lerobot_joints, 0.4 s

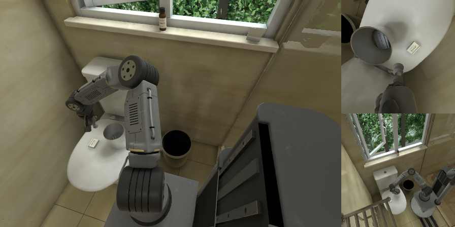R joints -103 -58 -120 105 -61 57 52, 459 -253 188, 0 0 -100, 66 76 0, 40. Torso joints 273. Camera -41 79 862, 16 -60 -78, -97 -26 0
{"j1.pos": -103.1, "j2.pos": -58.0, "j3.pos": -119.9, "j4.pos": 105.0, "j5.pos": -61.3, "j6.pos": 56.9, "j7.pos": 51.6, "grip.pos": 100, "t1.pos": 272.5}

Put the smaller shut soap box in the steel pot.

{"j1.pos": -115.7, "j2.pos": -67.4, "j3.pos": -125.3, "j4.pos": 93.5, "j5.pos": -65.0, "j6.pos": 56.1, "j7.pos": 55.2, "grip.pos": 100, "t1.pos": 272.5}
